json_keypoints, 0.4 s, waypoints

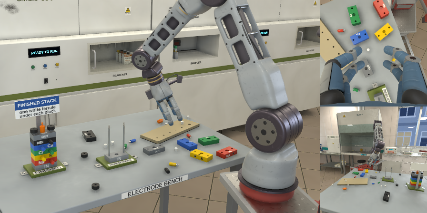R 466 -403 151, -43 2 -90, 1 100 1, 45, tips 18 -31 147, 18 29 147, -18 29 147, -18 -29 147. Base. Camera 900 1036 699, -24 -91 -32, -97 25 3
{"arm": {"points": [517.4, -405.5, 259.4, 466.0, -435.8, 150.4, 466.7, -370.9, 151.3], "thumb": [18.4, -31.5, 147.1], "index": [18.4, 29.4, 147.1], "middle": [-18.4, 29.4, 147.1], "ring": [-18.4, -29.4, 147.1]}, "base": [0.0, 0.0, 0.000]}

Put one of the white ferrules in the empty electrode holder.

{"arm": {"points": [493.3, -429.2, 242.0, 432.3, -458.9, 138.4, 432.7, -398.0, 138.6], "thumb": [18.4, -28.5, 147.1], "index": [18.4, 29.3, 147.0], "middle": [-18.4, 29.3, 147.0], "ring": [-18.4, -29.3, 147.0]}, "base": [0.1, 0.0, 0.000]}
